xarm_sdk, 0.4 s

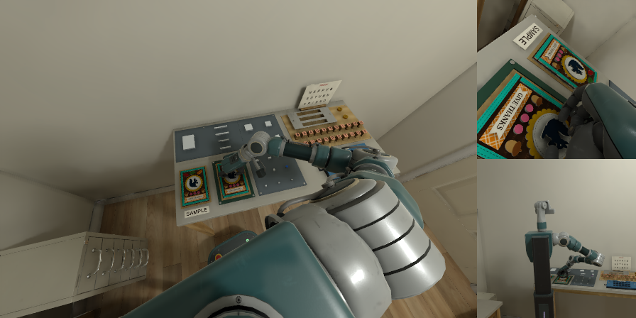R 376 -139 15, 1 2 -100, 26 96 2, 21, tips 16 21 107, 17 70 108, 6 44 68, -10 41 61, -21 40 55. Base. Head -28 60. Camera 111 -35 666, 44 -23 -87, -46 -89 0
arm.set_servo_cartesian([375.7, -138.7, 14.6, 178.7, 0.0, 164.6])
arm.set_gripper_position(186)
arm.move_thumb(16.4, 20.7, 107.1)
arm.move_index(16.9, 69.8, 107.7)
arm.move_middle(6.3, 43.7, 67.6)
arm.move_ring(-9.6, 40.8, 60.7)
arm.move_little(-21.1, 40.0, 54.7)
base.move(0.0, 0.0, 0.0)
head.move(-27.6, 60.5)

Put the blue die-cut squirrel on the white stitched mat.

arm.set_servo_cartesian([375.5, -137.3, 8.2, 178.7, 0.1, 164.5])
arm.set_gripper_position(156)
arm.move_thumb(16.2, 22.3, 105.8)
arm.move_index(17.1, 66.2, 106.4)
arm.move_ring(-9.8, 40.6, 60.9)
arm.move_little(-20.5, 39.5, 54.9)
base.move(0.0, -0.1, 0.0)
